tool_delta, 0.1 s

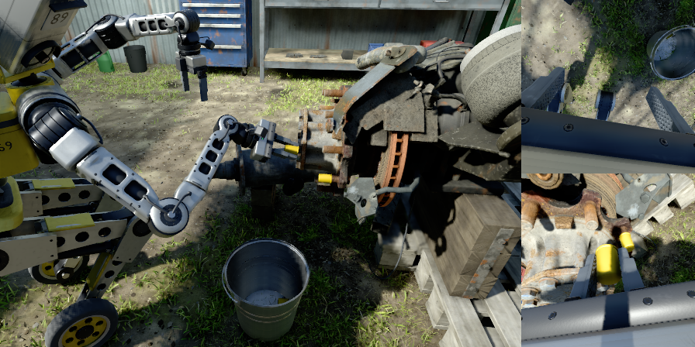R 95 465 814, 92 39 9, -16 56 -81, 28. L -215 354 1007, 0 100 0, 62 0 -78, 110. Camera 1096, 0 56 83, 100 0 0

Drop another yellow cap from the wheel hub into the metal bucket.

R477553499494493500472 L500500500
